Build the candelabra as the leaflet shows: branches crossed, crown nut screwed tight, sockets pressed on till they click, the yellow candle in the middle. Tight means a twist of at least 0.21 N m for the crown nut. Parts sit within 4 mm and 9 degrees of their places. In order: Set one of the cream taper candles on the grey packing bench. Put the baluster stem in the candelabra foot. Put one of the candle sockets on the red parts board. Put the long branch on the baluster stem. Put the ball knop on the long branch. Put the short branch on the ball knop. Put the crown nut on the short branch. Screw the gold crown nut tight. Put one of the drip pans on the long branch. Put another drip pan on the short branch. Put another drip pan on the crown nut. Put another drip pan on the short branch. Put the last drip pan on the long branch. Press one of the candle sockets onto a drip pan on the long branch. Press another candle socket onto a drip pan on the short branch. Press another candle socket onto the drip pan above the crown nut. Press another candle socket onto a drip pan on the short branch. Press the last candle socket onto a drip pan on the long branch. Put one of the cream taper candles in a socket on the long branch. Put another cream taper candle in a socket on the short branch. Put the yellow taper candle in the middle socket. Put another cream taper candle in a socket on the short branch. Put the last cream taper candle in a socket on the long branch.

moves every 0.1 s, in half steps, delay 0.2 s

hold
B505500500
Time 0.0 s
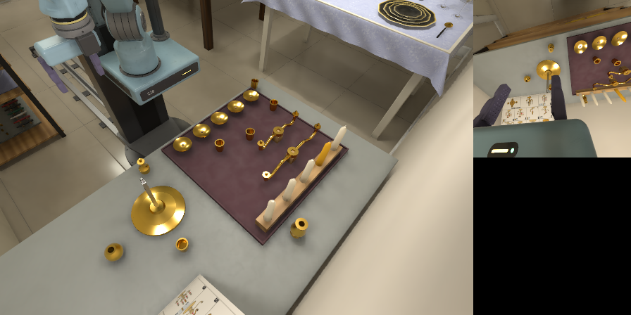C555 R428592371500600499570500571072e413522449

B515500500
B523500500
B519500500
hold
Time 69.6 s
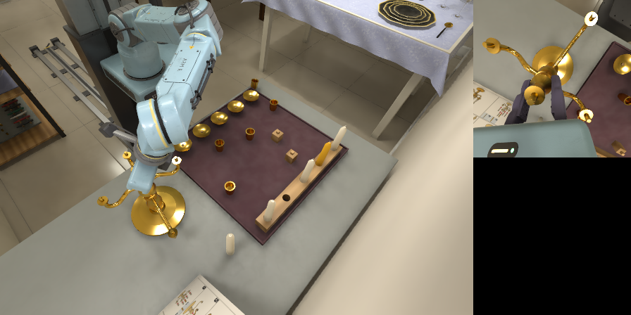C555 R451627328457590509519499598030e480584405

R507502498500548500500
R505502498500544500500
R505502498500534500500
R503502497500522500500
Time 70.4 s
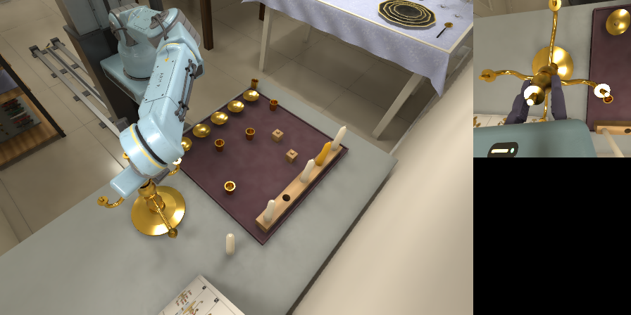C555 R453627328465590527560499580030e468584396

R501502498500502500510
R498502499500500500500
hold
R500502500499496497500
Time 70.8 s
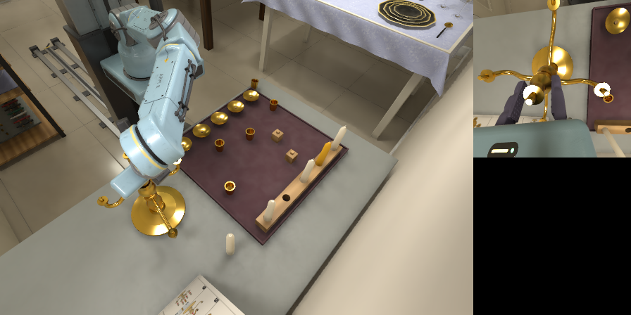C555 R453628328466590527561499579041e468584395

R499502502495484492500
R500500506491468484500
R497498507489460479500
R494498504488456476500e534480541
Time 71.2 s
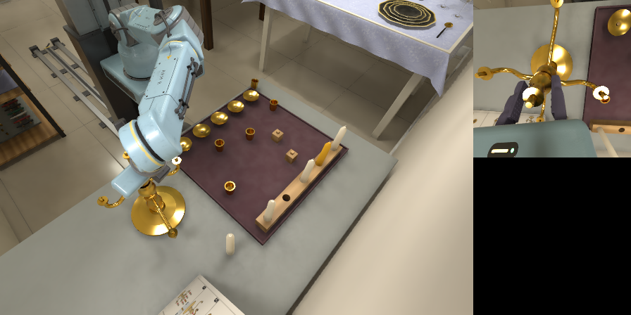C555 R453628329469593520550498586041e472582400

R493498502491454479500
R496500500495454485500
R492500499499446487500e498468516
R489500500500434483500e477440517
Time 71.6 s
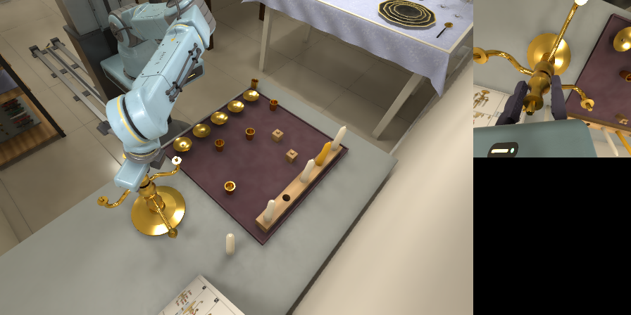C555 R451628329479598505518499598041e478578407

R487498499501426481500e455426511
R489500496503420482500e449440500
R489500494507414481500
R488498491508408486500
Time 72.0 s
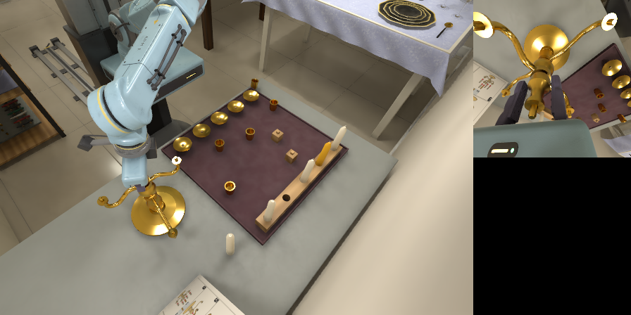C555 R449628329492600498464499593041e470565409

R489498489505402491500
R492500488504398495500
R493500485503398499500
R496500483501396498500
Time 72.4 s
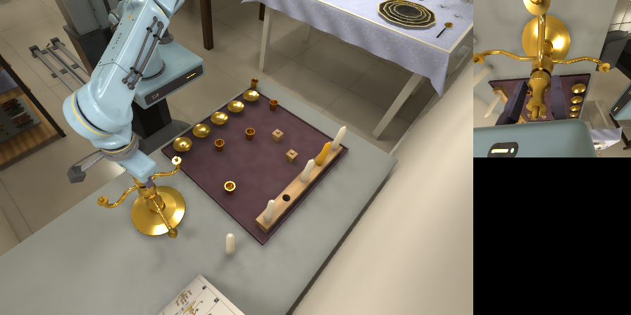C555 R447628327500600500411500545041e462562405

R498500482501396498500
R503500482500396500500
R506500483498396499500
R509500486499396497500
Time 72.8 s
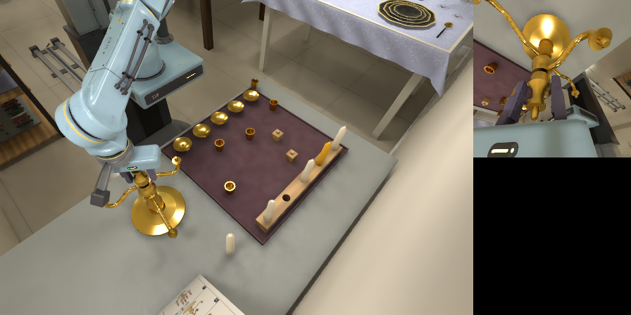C555 R446628323500600500406500467041e457562402

R511500487500396500500
R514500490500396500500
R517502494500396500500
R514500497500396500500
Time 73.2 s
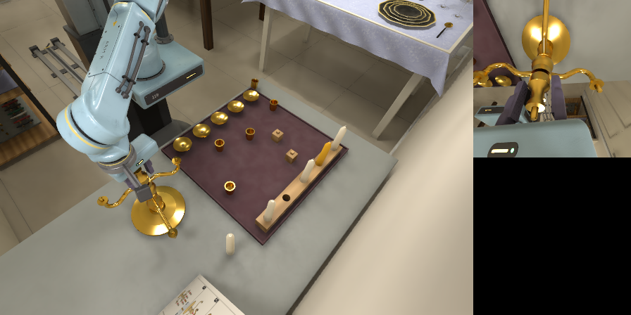C555 R449628320501600500458500409041e454562400

R517500500500396500500
R518500504500396500500
R517500506500396500500
R514500509500396500500
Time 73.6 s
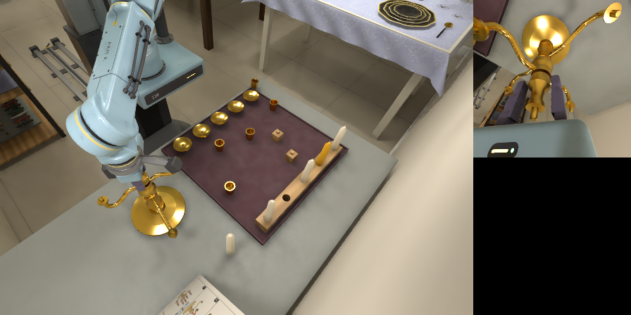C555 R453628320500600500535500406041e452561400

R511500511500400500500
R510500514500402500500
R507500515500400500500
R503500514500414500500
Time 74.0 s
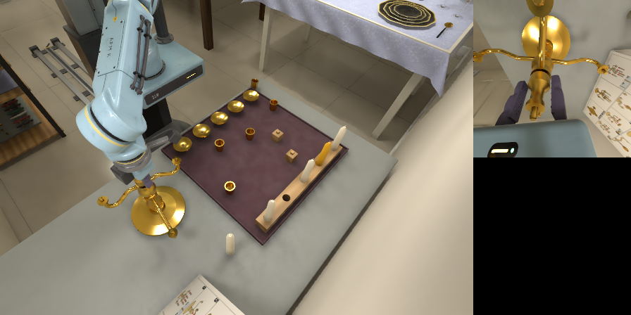C555 R455628322500600500591500457041e451558401

R501498509500440500500
R502500507500464500500
hold
hold
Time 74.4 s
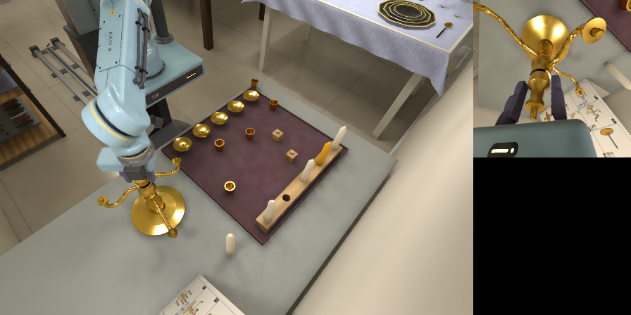C555 R456628325500600500600500506041e449556403

hold
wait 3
R496498500500500500494
R492496499500500500460
hold
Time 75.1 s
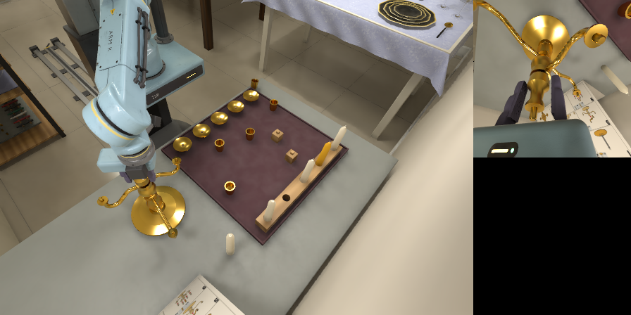C555 R456628325500600500600500506040e449555403

R500498500
hold
R500498500500502500500
R501498498500518500500
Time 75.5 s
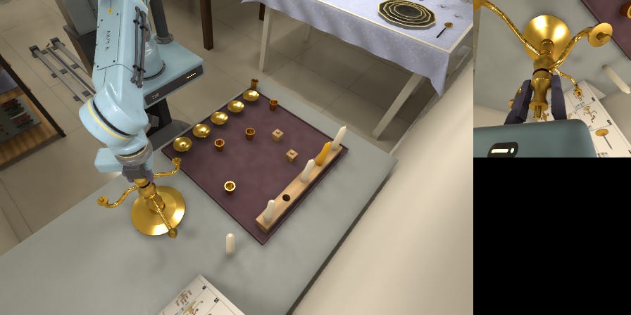C555 R455627325500600500600500506031e448555403

R500498496500540500500
R499498491500566500500
R498498489500586500500
R493498489500596500500
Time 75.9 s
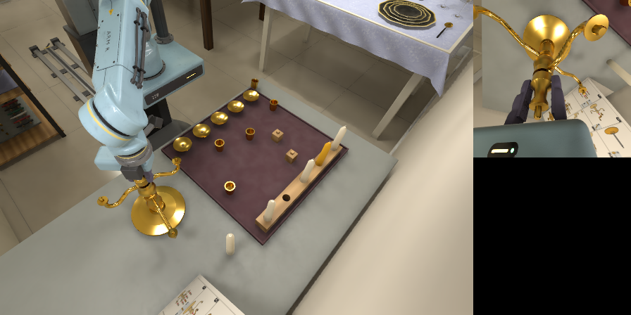C555 R455627324500600500599500485031e450557402

R491498490500600500500
R490498492500602500500
R488498493500602500500
R487498495500604500500
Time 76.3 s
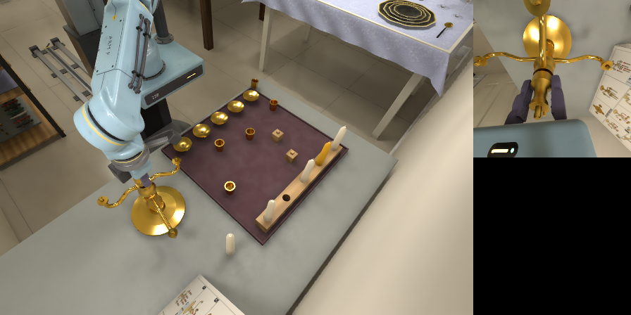C555 R453627321501600500563499422030e452560401

R485498499502606501500
R487498501502606501500
R486498503502606501500
R489498507502604501500
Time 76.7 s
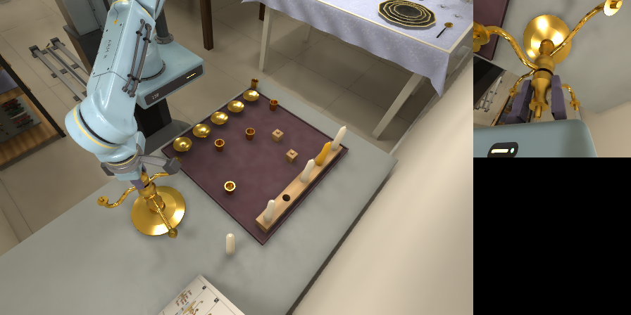C555 R450628321501600500488500401030e454562401

R490498509502604501500
R491498512500604500500
R493498512500606500500
R497498514502606501500
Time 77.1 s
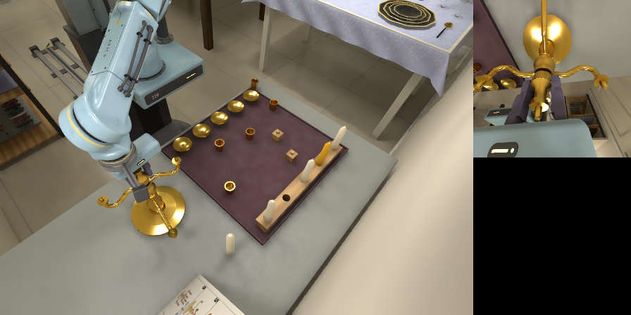C555 R448628322501600500421500439030e457562402

R499498515500604500500
R501498513500602500500
R503498514500602500500
R507496511500600500500
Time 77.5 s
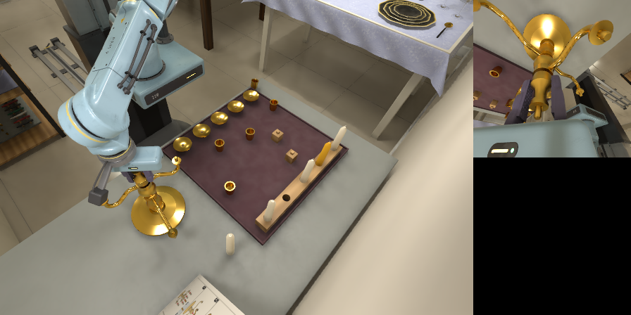C555 R447628325501600500401501515030e461562404

R508496512502602501500
R510496508500598500500e522510508
R512496507500596500500e523512507
R513496505502596501500
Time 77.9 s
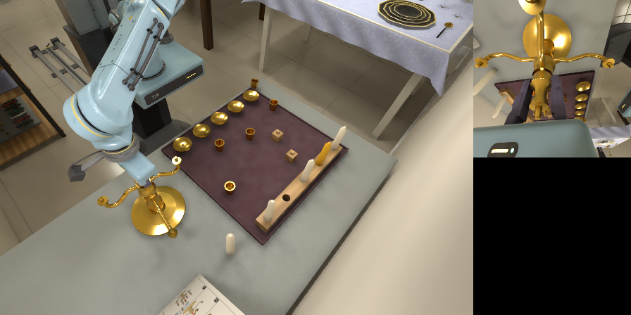C555 R448628327501600500440501580030e465563406

R512496502502596501500
R513496501502594501500
R511496498502592501500
R512496496502592501500
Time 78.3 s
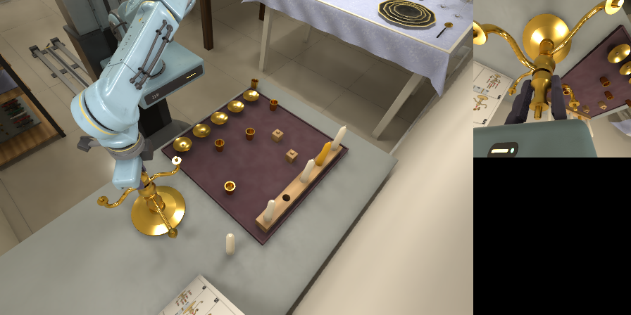C555 R451628328501600500509500600030e468565407

R511496493502592501500e508516495
R509496493500590500500e509518493
R507496492500574500500
R505496493500554500500
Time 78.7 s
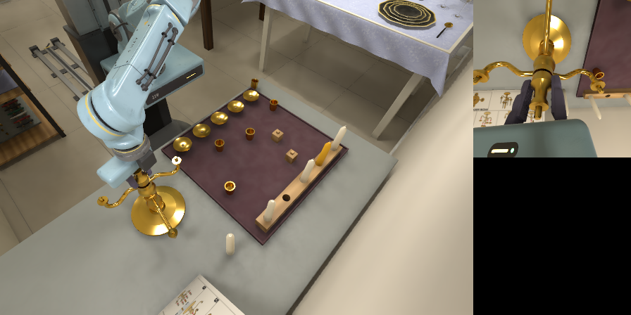C555 R454628327501600500571500570030e470569406

R501496496500532500500
hold
hold
hold
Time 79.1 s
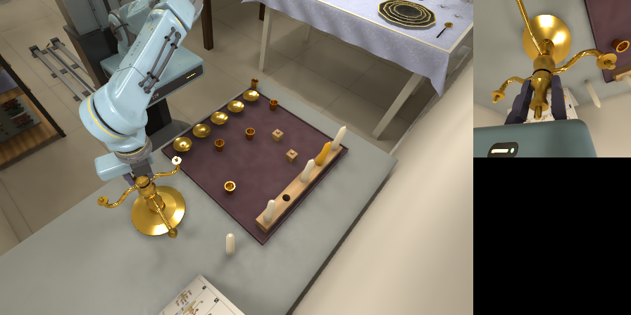C555 R454628326501600500591499542030e470569406

hold
hold
R500494500
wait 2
R500492500500500500515
R500492500500500500510
hold
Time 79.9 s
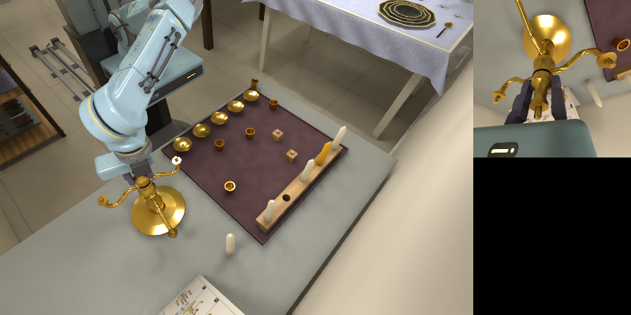C555 R455627326501600500591499542033e470569406

hold
R499502502500492500500
R500502506500474500500
R500502511502452501500
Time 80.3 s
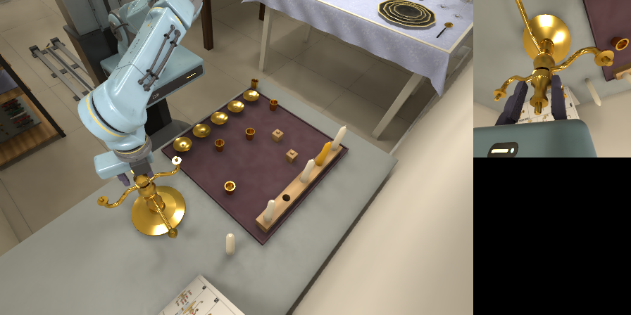C555 R454627326501600500590499544041e470569406

R498500512500428500500e491480507
R492500510500414500500e479468509
R486498508500408500500
R485500505500406500500
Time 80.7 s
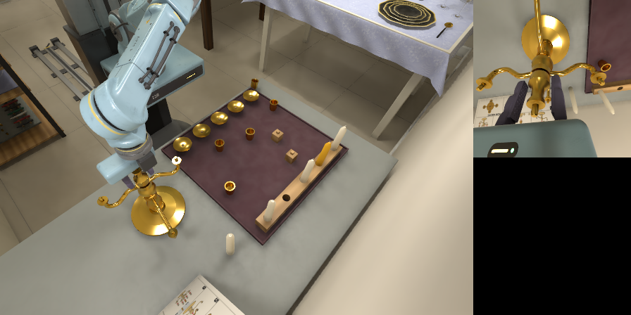C555 R453627328500600500557500582041e468565408

R486500503498406499500
R482498502498408499500
R484500498500406500500
R485502494500404500500
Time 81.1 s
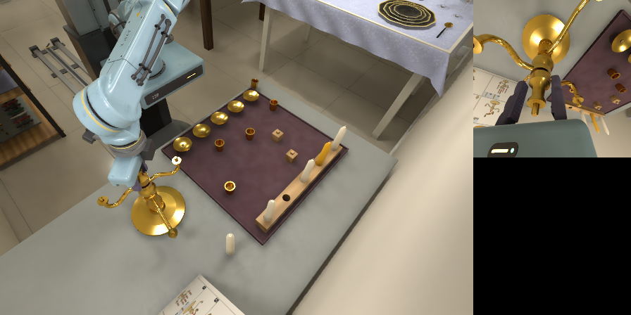C555 R450627329500600500490500599041e465561408

R486500491501400498500
R486498491501400498500
R490500488500400500500
R492500486500400500500
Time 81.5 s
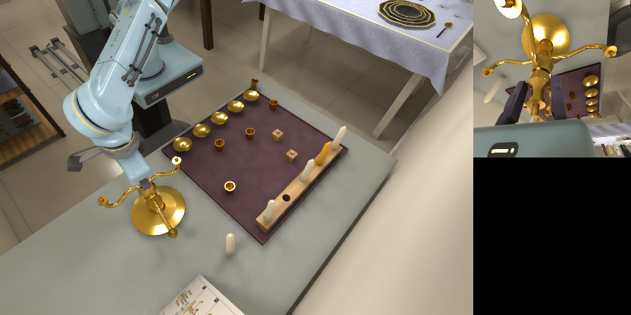C555 R447627328501600500425500566041e461560406

R496500483500398500500
R498500482499396497500
R503500482501392498500
R504500482500392500500
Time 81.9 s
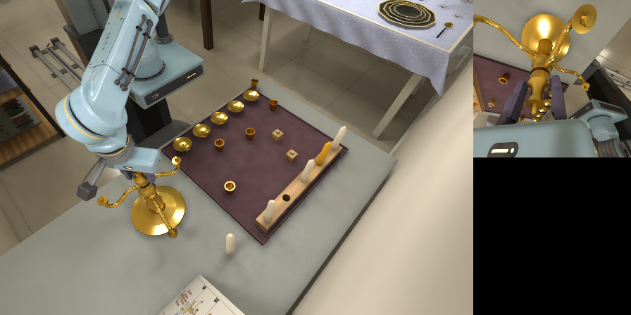C555 R446627324501600500400501494041e456560403

R508502484500392500500
R511500487500392500500
R514500490500394500500
R517500494501394498500
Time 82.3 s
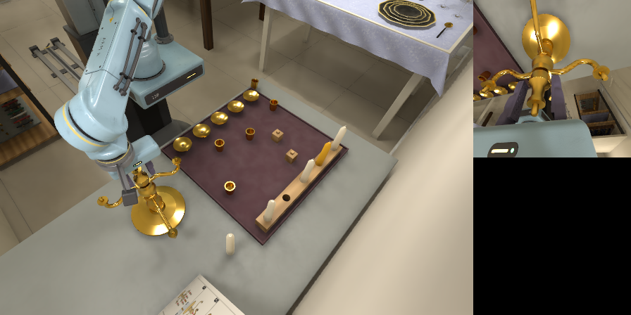C555 R448627321500600500438500422041e452561400

R517500496501392498500
R517500500498392499500
R518500503498394499500
R517500506500394500500
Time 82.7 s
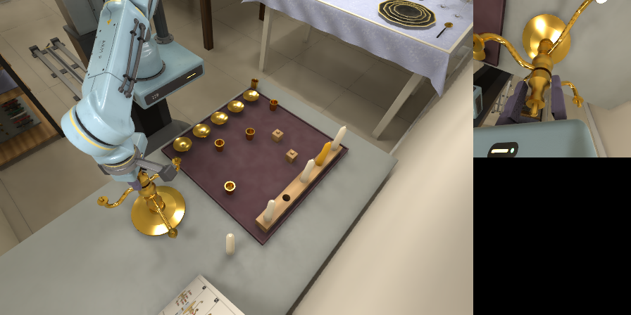C555 R451627320501600500514500401041e450560400

R514500509500398500500
R512498513500398500500
R508500514500398500500
R505500515500396500500
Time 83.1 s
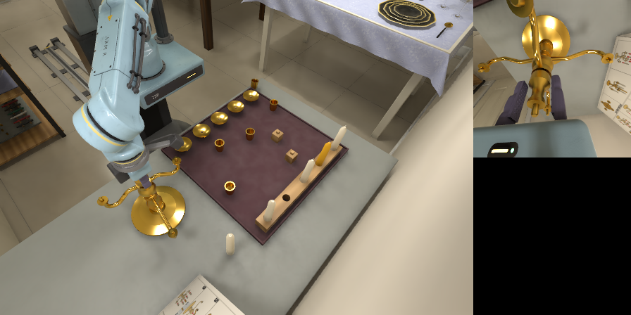C555 R455627322501600500581499441041e448558401

R504500517500400500500
R501500513500420500500
R498500510500444500500
R498500506500472500500
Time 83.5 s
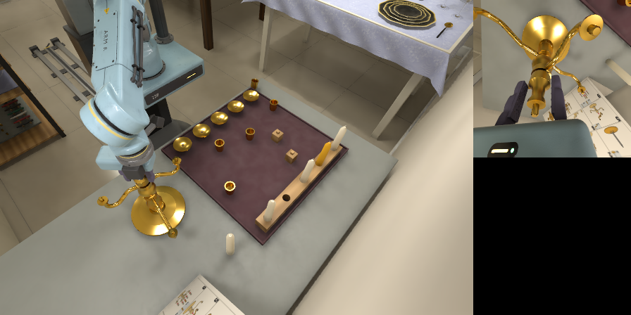C555 R456627325501600500600499510041e445554402

hold
hold
R500500500500500500500
hold
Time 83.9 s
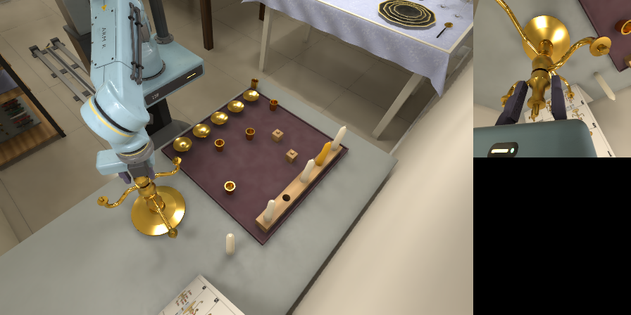C555 R455627326500600500597499522041e444553403

R498500499500500500494
R494500498
R494500498500500500460
hold
hold
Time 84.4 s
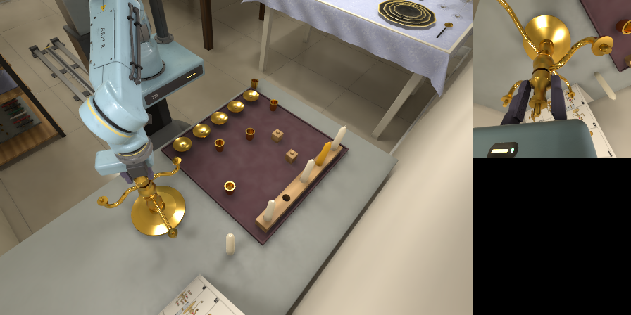C555 R455627325501600500597499522032e444553403

hold
hold
hold
R498500499500510500500
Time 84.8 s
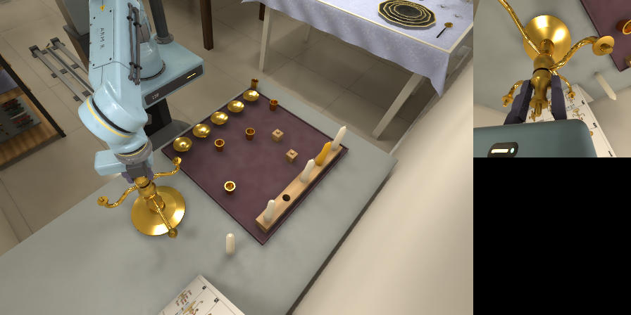C555 R455627325501600500597499522031e444553403

R500500496500528500500
R498500493500552500500
R497500490500576500500
R496500488500594500500
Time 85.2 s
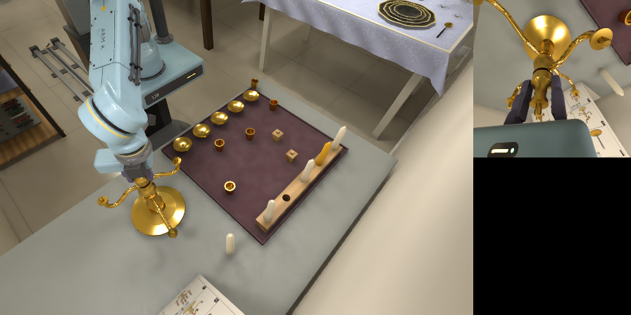C555 R455627325501600500600499501031e445554402

R494500487500602500500
R492500488500602500500
R488500491502604501500
R488500493502604501500
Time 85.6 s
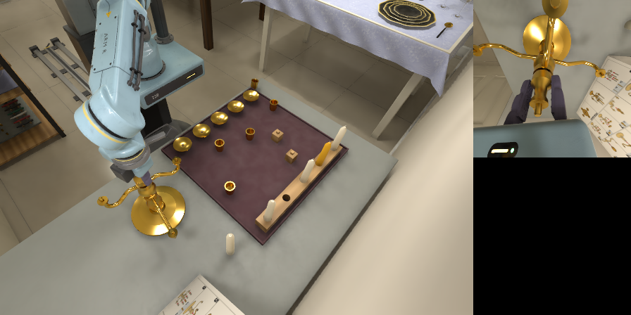C555 R454627322501600500575499434031e449558401

R484500496501604503500
R485500499501604503500
R485500501502606501500
R485500505502608501500
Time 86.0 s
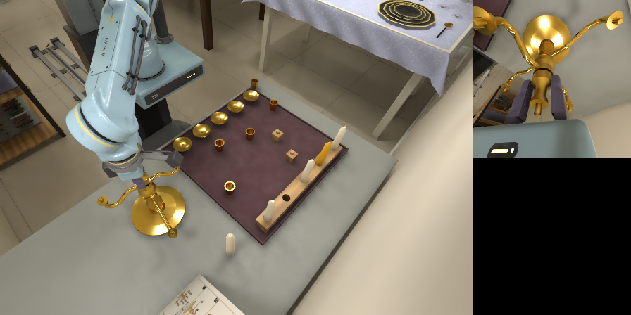C555 R451627321501600499505499400031e452560401

R486500508502606501500
R488500510502608501500
R489500513502608501500
R491500514502608501500
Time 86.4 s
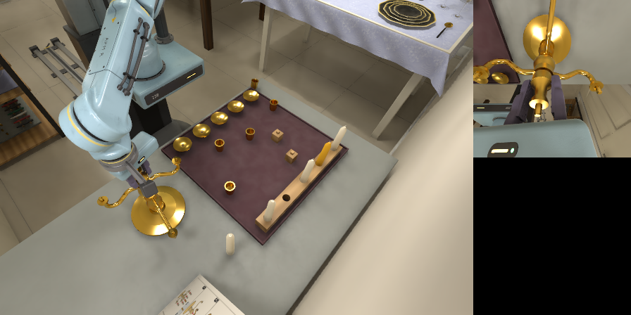C555 R448627322501600499430500428031e455561402

R494500515503606499500
R497500514503604499500
R501500515500604500500
R503500514500602500500
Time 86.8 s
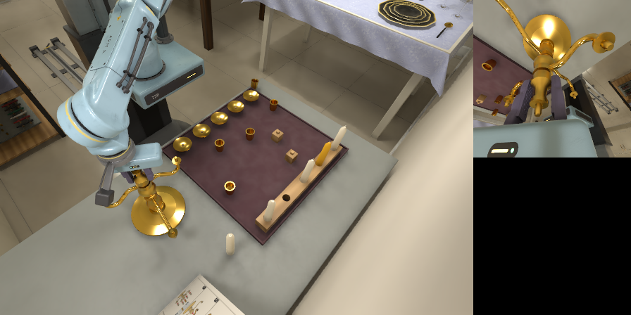C555 R447627324500600500400500501031e458561404

R506500513500600500500
R507498511500598500500
R509498510500598500500
R510498508500598500500
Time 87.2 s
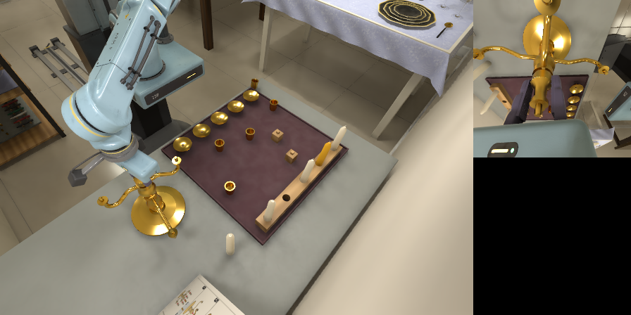C555 R448627327501600500429501571031e462561406

R511498504500596500500
R512498502500596500500
R513498501500594500500
R511498498500596500500
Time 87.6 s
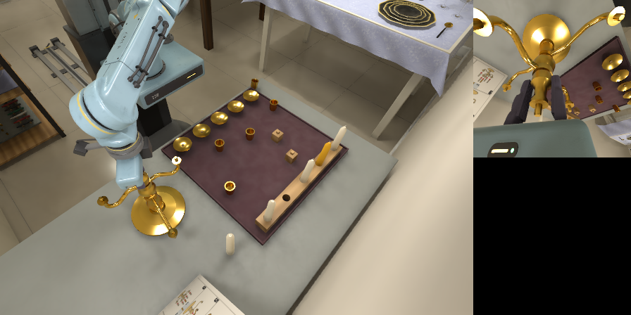C555 R451627328501600500495500600031e466563407

R510498495502592501500
R509498493502594501500e517526494
R507498492500594500500e524534492
R505498491500580500500e514526492
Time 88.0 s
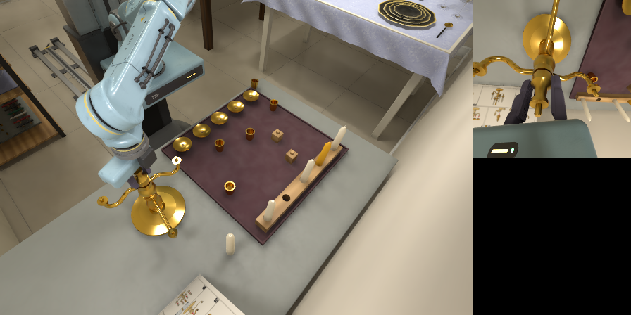C555 R453627328501600500562500579031e469566407

R503498493502558501500
R501498496502534501500
hold
R498498499500502500500
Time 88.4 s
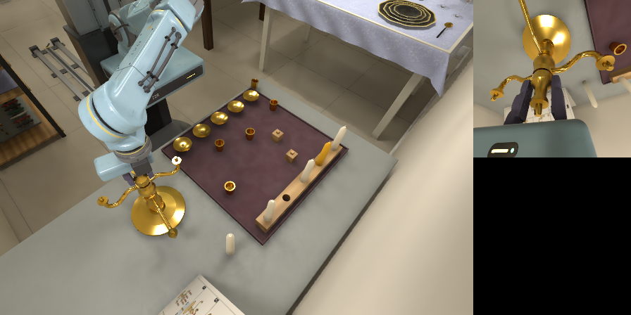C555 R454627326501600500590499543031e471570406

hold
R498498499500500500515
R498498499500500500510
hold
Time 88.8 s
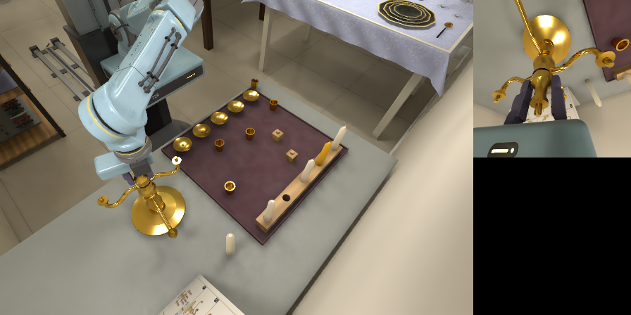C555 R454627326501600500591499542035e470570406

R498500499
hold
R499500504499486502500
R502500507500466500500
R500500511500442500500
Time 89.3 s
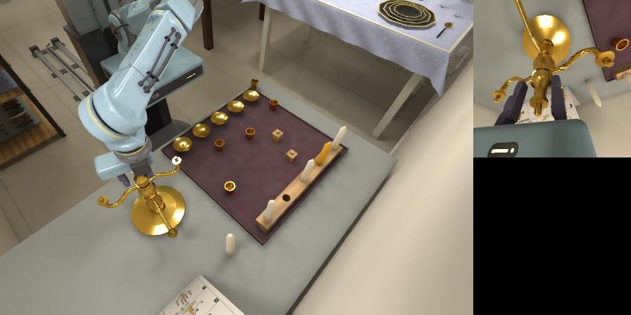C555 R454627326501600500590499543041e471570406

R494500511500420500500
R488500510500410500500e485472507
R485500507500406500500e476466506
R485500505498406499500
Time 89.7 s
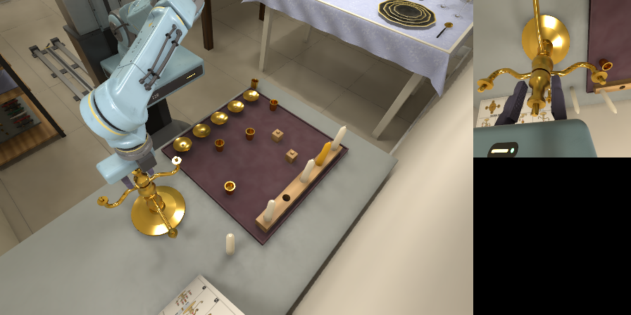C555 R454627328500600500559499581041e470566407

R489500502498408499500
R485500501500406500500
R484500498500406500500
R485500494500406500500
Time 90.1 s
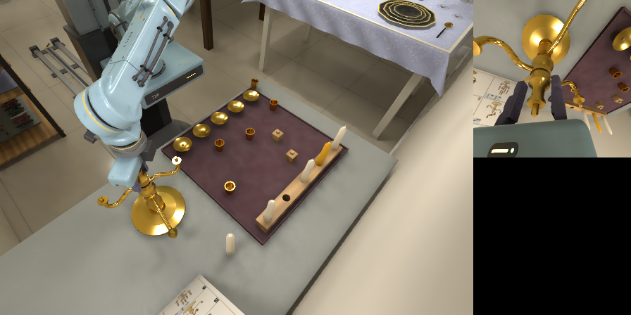C555 R450627329500600500492500600041e466563408

R486500491501402498500
R487500489501402498500
R490500488500400500500
R495500485498398499500
